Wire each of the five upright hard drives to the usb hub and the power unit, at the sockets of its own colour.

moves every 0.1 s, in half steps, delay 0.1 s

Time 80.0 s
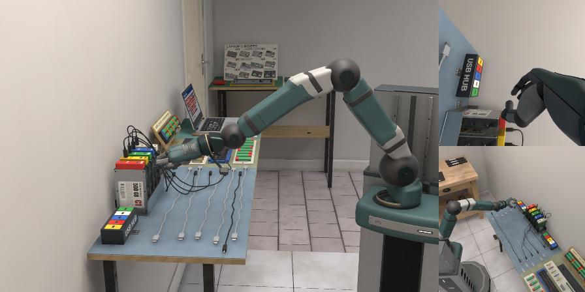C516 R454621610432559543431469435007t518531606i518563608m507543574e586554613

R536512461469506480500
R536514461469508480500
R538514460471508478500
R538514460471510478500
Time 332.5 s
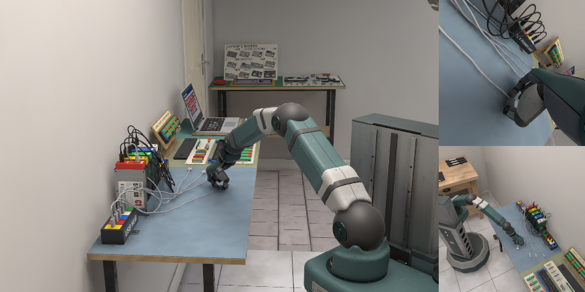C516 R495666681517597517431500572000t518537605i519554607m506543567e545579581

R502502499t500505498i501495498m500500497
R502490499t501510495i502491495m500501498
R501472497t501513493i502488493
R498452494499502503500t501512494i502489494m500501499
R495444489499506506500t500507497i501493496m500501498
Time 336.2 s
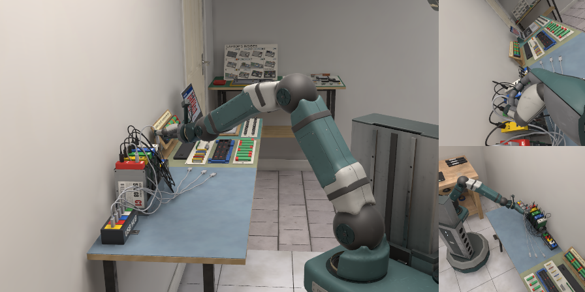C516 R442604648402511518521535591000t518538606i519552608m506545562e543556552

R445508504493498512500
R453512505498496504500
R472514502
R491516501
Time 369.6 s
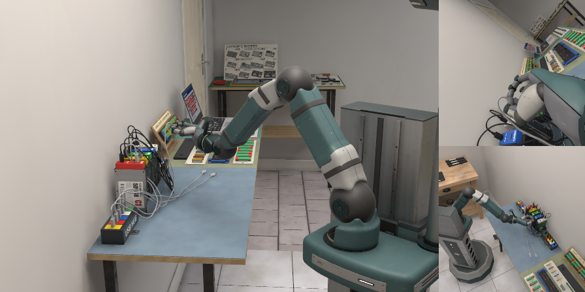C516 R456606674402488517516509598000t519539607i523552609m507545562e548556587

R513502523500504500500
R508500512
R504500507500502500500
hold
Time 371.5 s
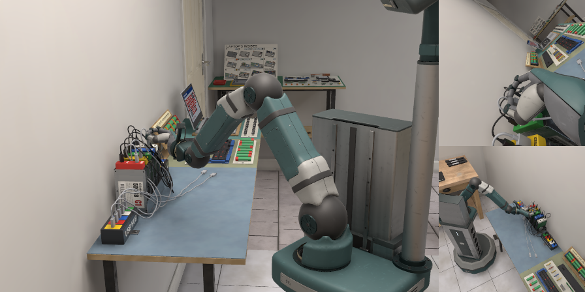C516 R435607656403488519518509598000t519539607i523552609m507545562e526557567

R499500498
hold
hold
hold
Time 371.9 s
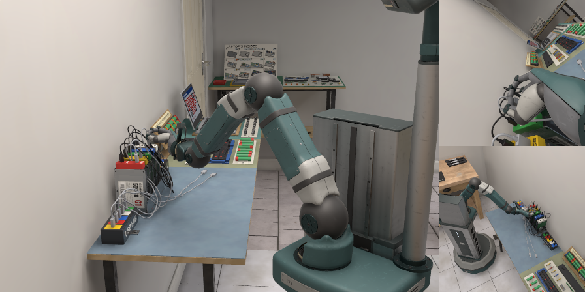C516 R436607657403488519518508598000t519539607i523552609m507545562e526557568

hold
R500500500498500501500
R499502498495500503500
R499502498492500503500
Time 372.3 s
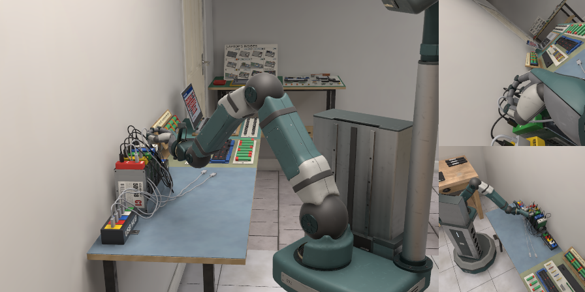C516 R436607657403488520519509598000t519539607i523552609m507545562e526557568

R497502499492500503500
R496502498492500503500
R496504498489498505500
R495504496482498509500
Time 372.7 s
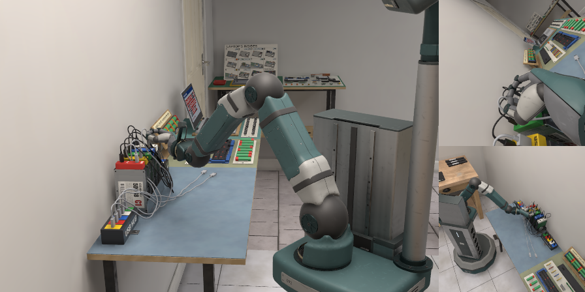C516 R436607657403486520518515597000t519539607i523552609m507545562e526557567

R495506496478498510500
R495508496480498509500
R493508497484500506500
R492510498491500504500
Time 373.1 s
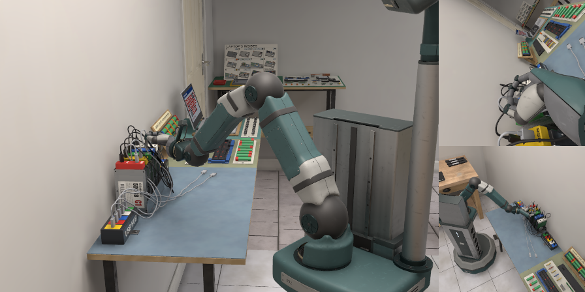C516 R435609656404482521515530594000t519539607i523552609m507545562e526556567

R492510498494500502500
hold
R500502500
R500502500500500500500
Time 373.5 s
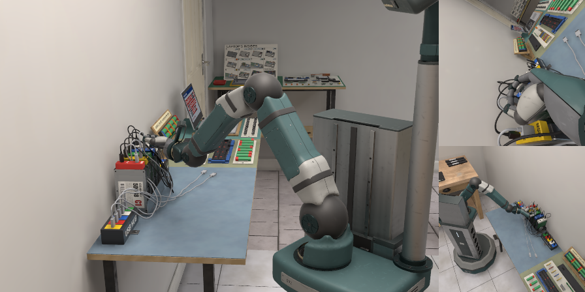C516 R433610656404482521514535593000t519539607i523552609m507545562e525557567

hold
hold
hold
R502500499502500499500
R501500497505500497500
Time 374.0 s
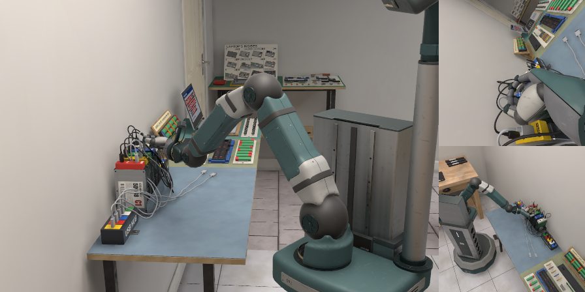C516 R433611656404482521514535593000t519539607i523552609m507545562e525557567

R499502498507500496500
R499504498508500494500
R498504501508500494500
R499502503
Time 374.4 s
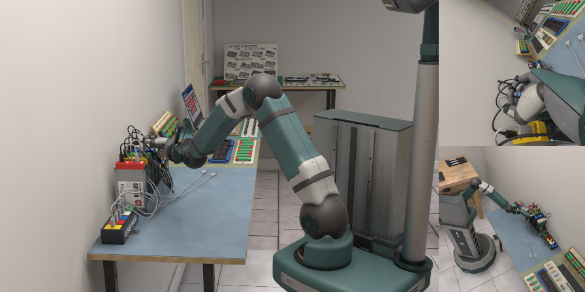C516 R433611655403484520515530594000t519539607i523552609m507545562e525557567

R501502504504500499500
R502502499510500501500
R501502494516500502500
R501502494517500503500
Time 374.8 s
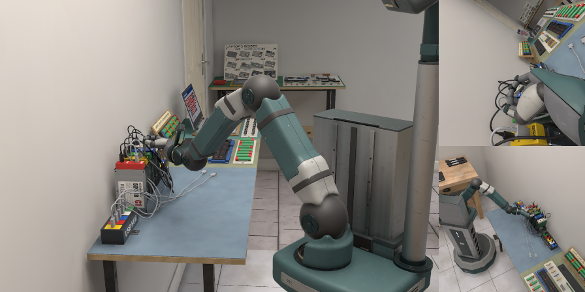C516 R433612655403484519515524596000t519539607i523552609m507545562e524558568

R499504496513500501500
R499508496507500500500
R501510497503500501500t500509495i498491494
Rt500510494i498490493
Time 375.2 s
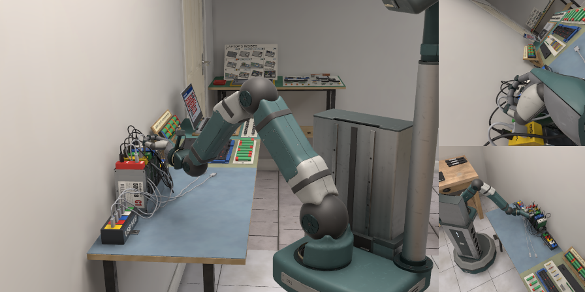C516 R433612654403481518515515598000t519539607i523552609m507545562e523560570

R498508501500500500500t501512493i499489492
Rt502513492i501487491
Rt503514491i502486490
Rt503515490i503485489
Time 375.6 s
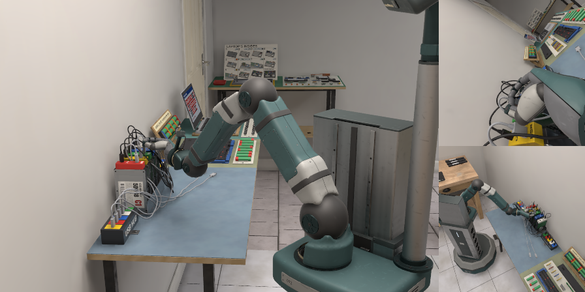C516 R433612655403481517515515598000t517540607i520552609m507545562e522560570

R500512500
R500516500i503485489
R500520500
R500524500
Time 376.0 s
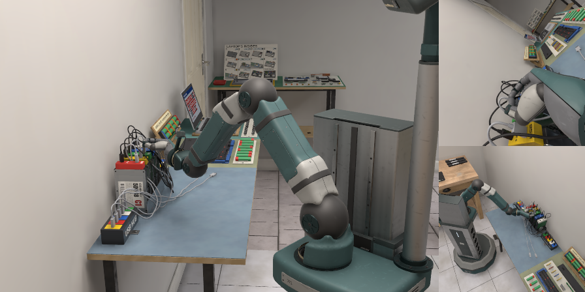C516 R433612654404480517515514598000t516539607i519552609m507545562e522560570

R500528500
R500532500
R500530500
R499534498
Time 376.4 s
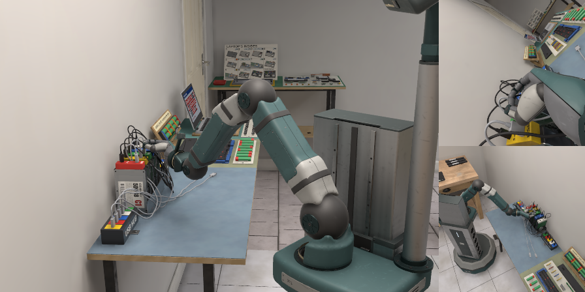C516 R433613654404480517515514598000t516539607i519551609m507545562e521561571

R497502502499500498500 B500500500
R498502501
hold
hold
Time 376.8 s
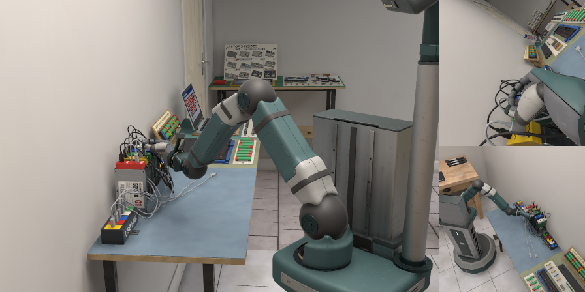C516 R433613654403480517515514598000t516539607i519551609m507545562e522561570

hold
hold
R500504500497500499500
R502504499t503510493i502491492m500499503
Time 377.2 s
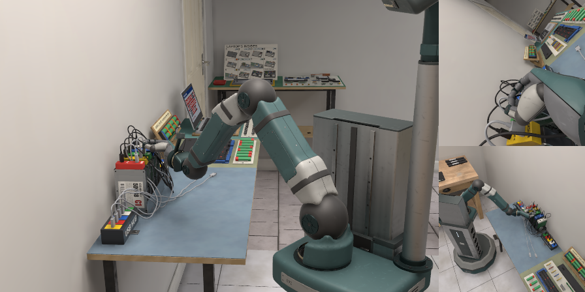C516 R433613654404480517515514598000t516539607i519551609m507545562e522561571

R502504499497500499500t502501497i500502497m500498507
Rt502493499i499510499m500500508
Rt501492500i498511500m500501507
R500504500t500492501i498512501
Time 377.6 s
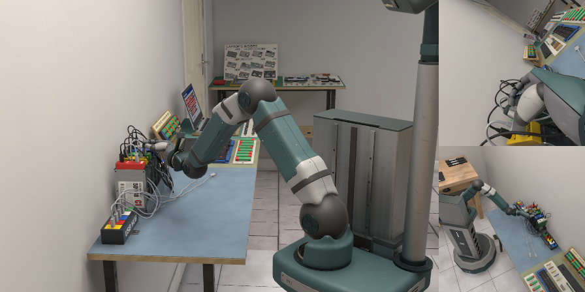C516 R433613654403481517515515598000t518536605i519556607m507544569e522561570

Rt500496501i499505501
Rt500499500i500501500m500500502
R502500499
R509498499i500499500
R519496497500502500500i500499500m500499501
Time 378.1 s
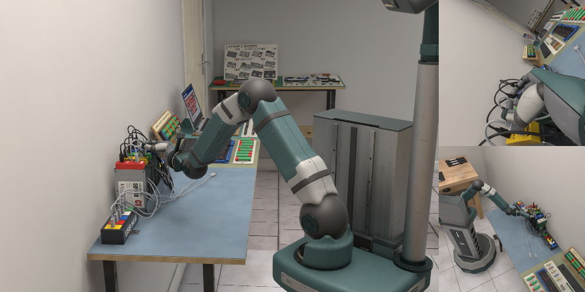C516 R433614654403481517515515598008t518531606i518564608m507544573e522561570

R530494494500502500500
R536492493500504500500
R542486491500504500500
R547482490500504500500
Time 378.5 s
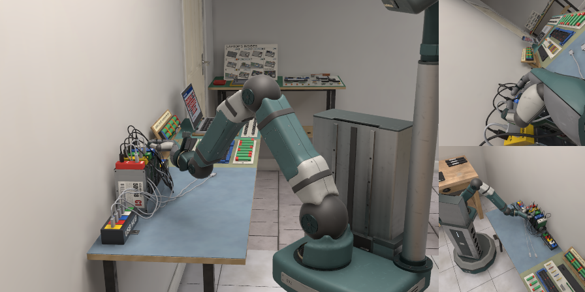C516 R439612653404481520517515597007t518531606i518563608m507544574e525558569

R537486490503504491500
R523490492505504479500
R518492491505502472500
R519492489508502468500
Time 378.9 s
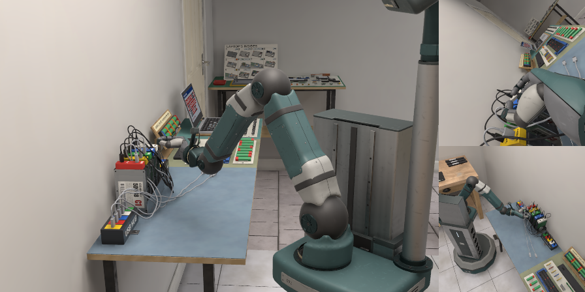C516 R447610651403488522521512597007t518531606i518563608m507543574e531553564

R519494492509502467500
R518494495509500467500
R518494495508500466500
R518494495507498467500
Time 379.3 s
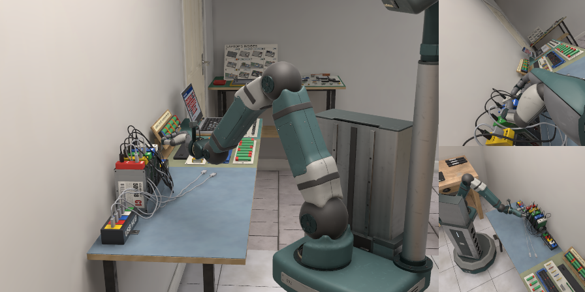C516 R451609650403510524524500597007t518531606i518563608m507543574e537549558

R517496496507498467500
R518496498508498468500
R518496498507498474500
R513500498504498481500
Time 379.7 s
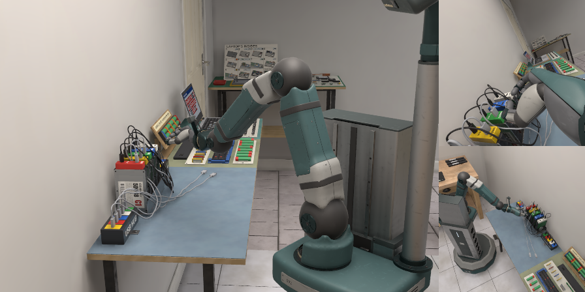C516 R455609649408532524521489597007t518531606i518563608m507543574e542546553

R507500500502500489500
R503500501499500496500
hold
hold
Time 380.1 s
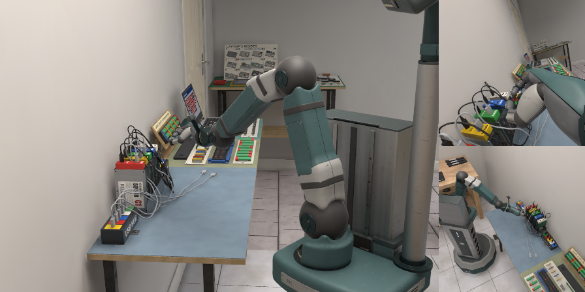C516 R457609649412540524519486597007t518531606i518563608m507543574e543545551

B499500500
B490500497
B475500493
B461500492
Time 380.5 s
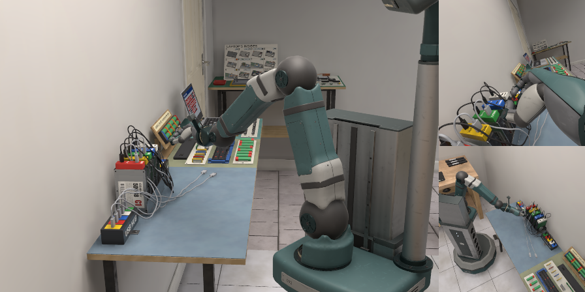C516 R459609650412540524520486597007t518531606i518563608m507543574e545545552

B454500492
B455500491
B464500492
B479500496
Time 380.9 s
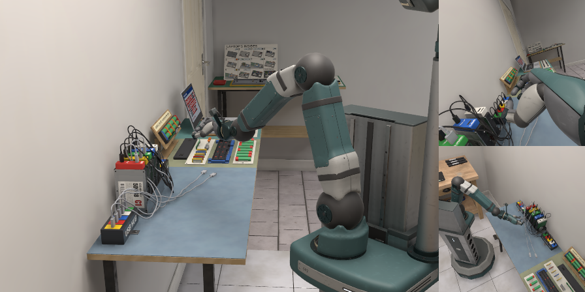C516 R477609667413540527524486596007t518531606i518563608m507543574e558545565

hold
hold
hold
hold
